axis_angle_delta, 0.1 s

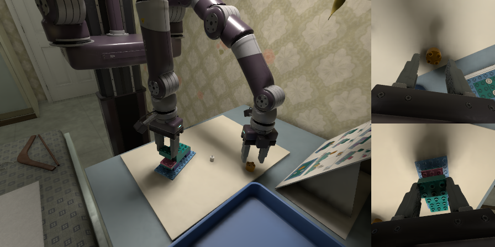R 397 -45 885, 0 1 -100, -93 -37 0, 46. L 562 195 843, 1 0 -100, 62 79 0, 48. Base. Camera 794 -272 1269, -68 51 -53, 59 80 1

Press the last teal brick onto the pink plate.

right position: 0.1 -0.1 -1.1; rotation: 0.28 -0.96 0.04 0.2; gripper: 3.7
left position: 0.0 0.0 0.0; rotation: 0.50 -0.86 -0.04 0.1
base: 0.0 0.0 0.0
